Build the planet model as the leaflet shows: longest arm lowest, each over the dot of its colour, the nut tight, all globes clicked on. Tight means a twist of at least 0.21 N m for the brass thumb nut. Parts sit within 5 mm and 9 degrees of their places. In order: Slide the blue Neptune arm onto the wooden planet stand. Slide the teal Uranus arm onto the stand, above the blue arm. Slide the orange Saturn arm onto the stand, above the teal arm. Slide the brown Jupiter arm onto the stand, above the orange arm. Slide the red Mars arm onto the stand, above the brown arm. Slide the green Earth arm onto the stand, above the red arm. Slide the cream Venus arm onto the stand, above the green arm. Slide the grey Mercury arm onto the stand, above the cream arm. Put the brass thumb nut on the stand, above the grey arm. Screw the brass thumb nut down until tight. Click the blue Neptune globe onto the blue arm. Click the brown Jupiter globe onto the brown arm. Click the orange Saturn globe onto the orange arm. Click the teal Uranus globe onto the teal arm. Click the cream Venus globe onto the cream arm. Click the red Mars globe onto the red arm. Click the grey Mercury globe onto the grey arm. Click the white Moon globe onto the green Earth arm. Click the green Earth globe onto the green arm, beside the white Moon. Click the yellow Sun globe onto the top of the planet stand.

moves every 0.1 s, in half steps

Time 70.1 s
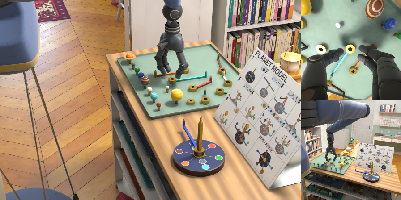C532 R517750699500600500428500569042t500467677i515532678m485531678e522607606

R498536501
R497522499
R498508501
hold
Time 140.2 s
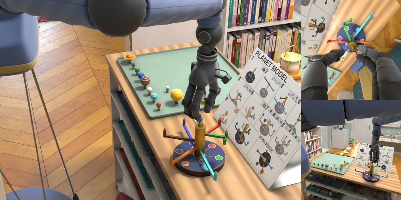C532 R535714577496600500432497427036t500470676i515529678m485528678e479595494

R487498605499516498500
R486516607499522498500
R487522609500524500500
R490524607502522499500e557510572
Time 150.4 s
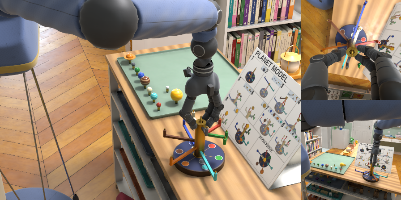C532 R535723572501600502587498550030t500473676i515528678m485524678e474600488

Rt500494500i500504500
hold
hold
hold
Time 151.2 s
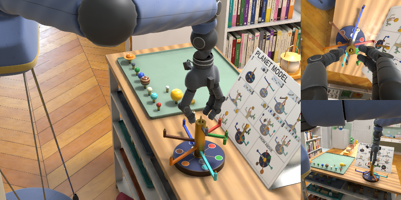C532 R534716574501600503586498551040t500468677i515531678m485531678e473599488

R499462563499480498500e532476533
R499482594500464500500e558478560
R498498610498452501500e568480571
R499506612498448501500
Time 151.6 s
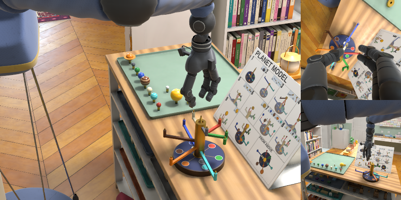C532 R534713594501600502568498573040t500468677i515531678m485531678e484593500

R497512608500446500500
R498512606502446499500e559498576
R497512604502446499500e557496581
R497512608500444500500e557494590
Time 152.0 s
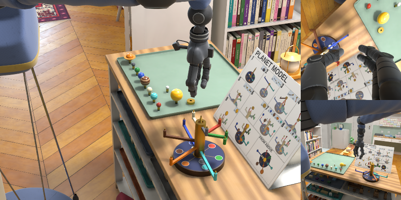C532 R534716616500600502533498594040t500468677i515531678m485531678e498591518

R497514608500444500500e554502592
R499516607502446499500e548506590
R498524606502446499500e546510589
R498532601501446497500e543514593
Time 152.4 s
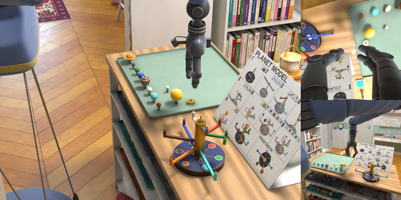C532 R534722639499600501492499600040t500468676i515531678m485531678e509591540

R498544597501446497500e539522594
R497556586502448499500e534530588
R498570568502452499500
R497576548502460499500
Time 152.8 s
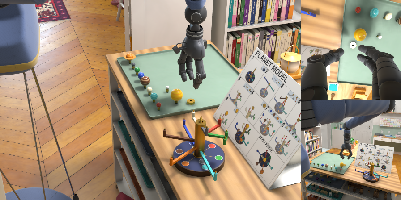C532 R534735656498600501456498590040t500468676i515531678m485531678e517596560

R496564524501476497500
R498544510501490497500
R498522501
hold
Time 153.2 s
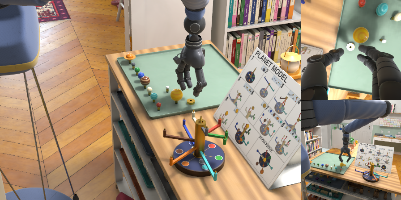C532 R534744658499600501449498586040t500468677i515531678m485531678e519603565

hold
R499496503500500500500
hold
R498500501
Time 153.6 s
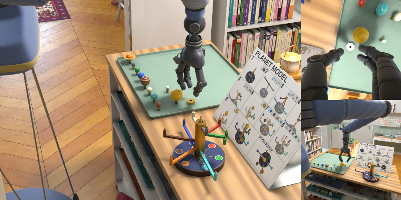C532 R534744659499600502449498586040t500468676i515531678m485531678e519603565

R496508502500494500500
R496518502500488500500e503508510
R498530501500482500500
R499538503499480498500
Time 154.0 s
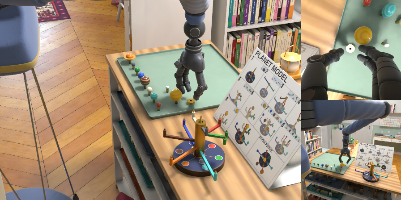C532 R534749659499600501440498580040t500468676i515531678m485531678e519605566

R498536501499488498500
R498526501500496500500
R498516501
R496512502
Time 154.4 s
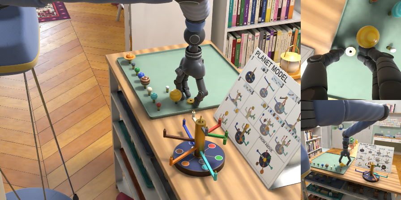C532 R534755659498600501437498578040t500468676i515531678m485531678e520609568

R496506502
hold
R498500501
hold
Rt500504500i500495499m500497500
Rm500496500
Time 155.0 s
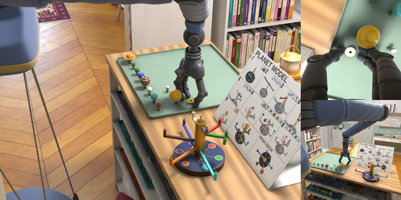C532 R534756659499600501437498578039t500469676i515530678m485530678e520610568

Rt500504500i500495500m500496500
Rt500504500i500496500m500496500
Rt500504500i500496500m500496500
Rt500504500i500495500m500496500
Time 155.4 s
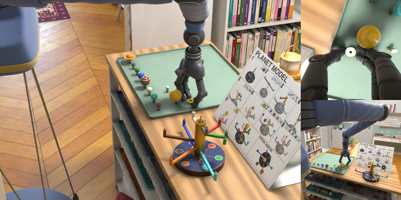C532 R534756659499600501437499578030t500473676i515525678m485525678e520610568

Rt500504500i500496500m500496500
Rt500505500i500496500m500496500
Ri500496500m500496500
Rt500499500i500501500m500496500
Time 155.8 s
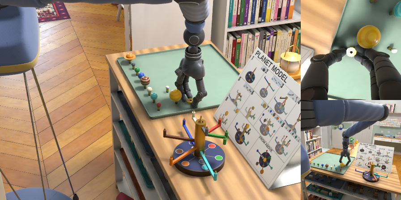C532 R534756658499600501437499578023t500476677i515521678m485521678e520610568

Rt500501500i500499500m500501500
Rt500505498i500497499m500498499
Rt500509497i500494498m500496498
Rt500511497i500493498m500493498
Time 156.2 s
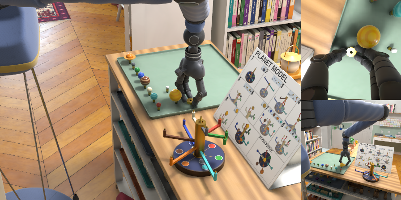C532 R534756659499600501437499578021t500477676i515520678m485520677e520610568

Ri500493498
R496492502
R496486502
R499478503
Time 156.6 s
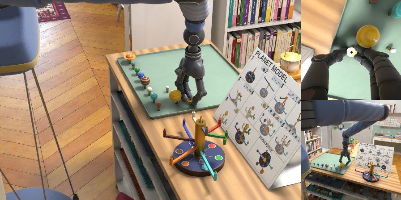C532 R534755659499600501437498578020t500478676i515520678m485520678e520609568

R498470501e498482496
R498468501e497476495
R496472502
R496484502
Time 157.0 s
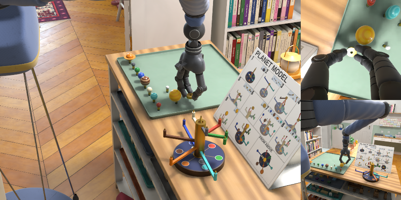C532 R533749659499600501437498578020t500478676i515520678m485520678e519605567

hold
hold
hold
R498478501500498500500
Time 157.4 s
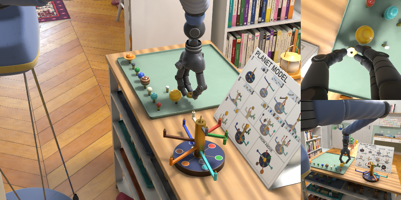C532 R534749659499600501437498578020t500478676i515520678m485520678e519604567

R498458496500494500500
R497442486500478500500
R496438473500460500500
R499442465500448500500e485446474
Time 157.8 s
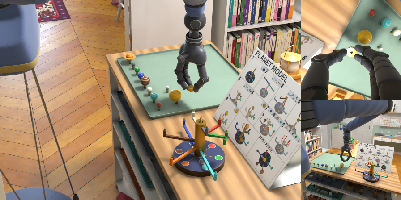C532 R534738655499600502426498567020t500478676i515520678m485520678e517596562

R499454461498442501500
R499464461498440501500
R497470457498440501500
R498470454500442500500e483484455
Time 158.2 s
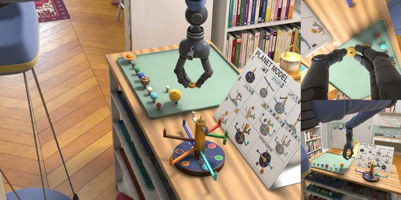C532 R534730646499600501404498528020t500478676i515520678m485520678e514586556

R499472452500442500500e482500444
R498476450498440501500
R498478450498440501500
R499480452500440500500e480508445
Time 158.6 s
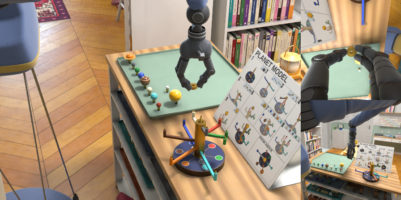C532 R534725635498600500401499484020t500478676i515520678m485520678e510583545

R498480450500440500500e479518439
R496484446498440501500e479500452
R497482448498440501500e478488460
R496484451500442500500e476512447
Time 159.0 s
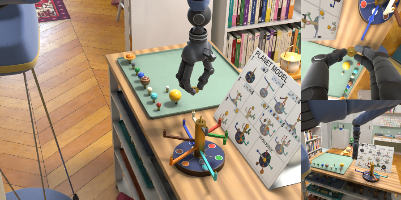C532 R534722623499600500419499442020t500478676i515520678m485520678e505583534

R496484451500440500500e475516445
R499484447498440501500
R500482449499440498500
R498484450500440500500
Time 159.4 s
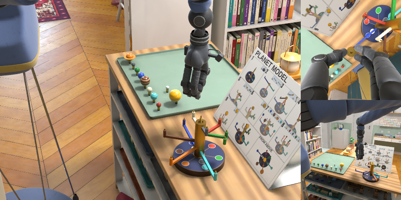C532 R534719612500600500452499412020t500478676i515520678m485520678e499584523

R497484448498440501500e471516450
R497482448498440501500e469522446
R497484448500442500500e467508451
R498482450500442500500e469496459
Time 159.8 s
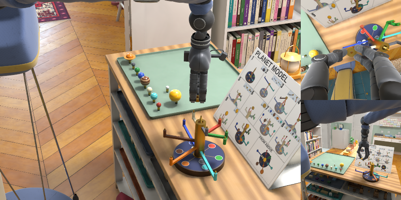C532 R534716600500600500495500400020t500478676i515520678m485520678e492585512

R497484448498440501500e468492462
R497484448498440501500e466490463
R498482450500442500500
R499480447500440500500
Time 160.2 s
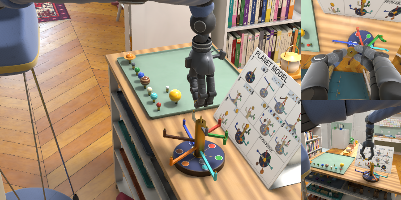C532 R534713589500600500539500408020t500478676i515520678m485520678e484583503

R497482444498442501500
R497484444498454501500
R499484447500470500500e465502466
R498486463500484500500e475498477
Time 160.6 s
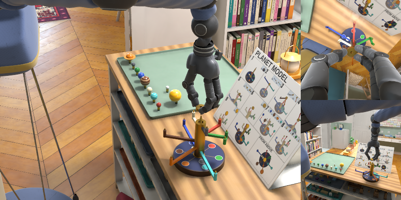C532 R535710576500600500568500427020t500478676i515520678m485520678e476583495

R497490481
hold
R498496501497500499500
hold
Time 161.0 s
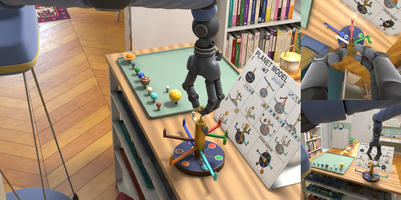C532 R535709573500600500570500429020t500478676i515520678m485520678e474582493

hold
R496508502
R496520502
R496524502
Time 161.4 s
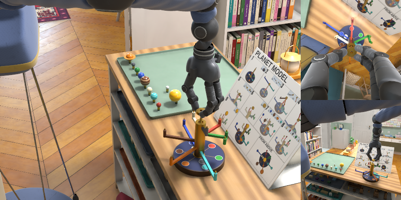C532 R534711573500600499570499429020t500478676i515520678m485520678e475583494

R497520504e504530494
R497518504e502536490
R496512502e500532491
R496504502
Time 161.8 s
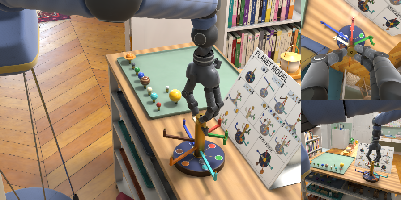C532 R535716574500600499570499429020t500478676i515520678m485520678e476589493

Rt500508497m500492497
hold
hold
R498500501
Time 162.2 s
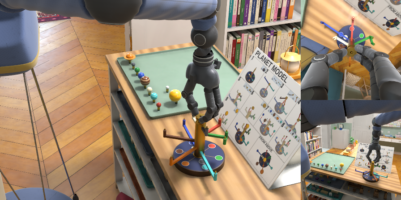C532 R534716574500600499570499429019t500478676i515520678m485520677e476589493

R498502501
R498504501
R496502502500506500500
R496500502500540500500
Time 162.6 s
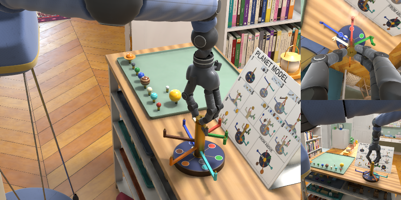C532 R535718574500600499569499427019t500478676i515520678m485520677e476590493

R499498503500574500500e500512496
R499498503500592500500
R499498503499598498500e500514496
R498498501499600498500
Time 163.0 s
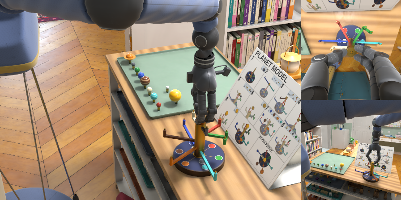C532 R535718574500600499512499401019t500478676i515520678m485520677e477592492

R498498501500598500500e501514497
R498498501500598500500
R498498501499598498500e497510495
R498498501499598498500
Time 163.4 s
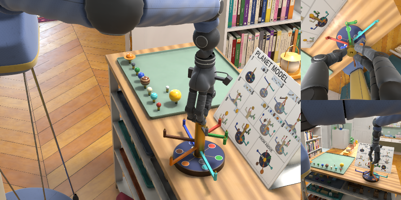C532 R535718573500600499442499418019t500478676i515519678m485520677e476594492

R498498501500598500500
R498498501500598500500e496512493
R497498499500598500500
R496498500499598498500
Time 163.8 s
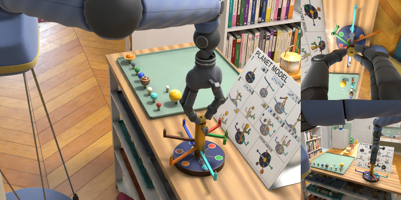C532 R535718573499600500402499479019t500478676i515519678m485520677e476597491

R496498500499596498500e498516496
R496498500500594500500
R496498502500594500500m500494498e498512496
R496498500500594500500
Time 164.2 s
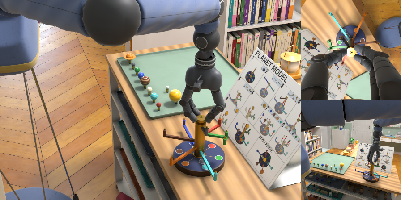C532 R535718573499600500413499549020t500477676i515519678m485519677e475599489

R496498500500594500500e495508494
R496498502500596500500
R496498502500594500500
R496498502500594500500e498514496
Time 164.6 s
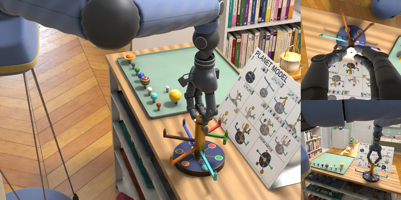C532 R535718573500600501465499594020t500477676i515519678m485519677e474601489

R495498503499594498500
R495498503499592498500e499510498
R495498503500594500500
R495498503500594500500e499508498
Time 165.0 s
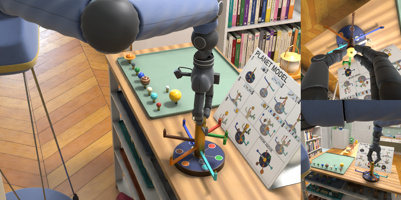C532 R535718573500600500535499594019t500477676i515519678m485520677e474603488

R495498503500594500500
R495498503500594500500e499508498
R495498503500594500500
R497498504499594498500
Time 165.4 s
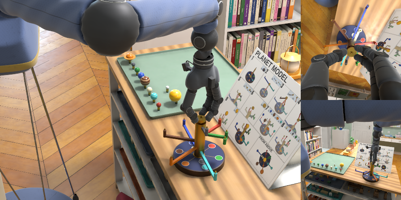C532 R534718573500600500587500549019t500478676i515519678m485520677e474604488

R497498504499594498500e499508498
R497498504502594499500
R497498504500578500500
R496498502500542500500
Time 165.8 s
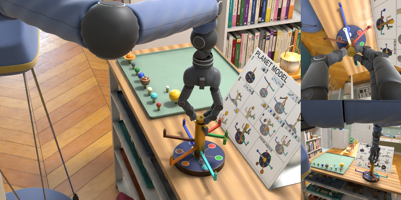C532 R534718573501600500599499484019t500478676i515519678m485520677e474606488

hold
R496498502500502500500
hold
hold
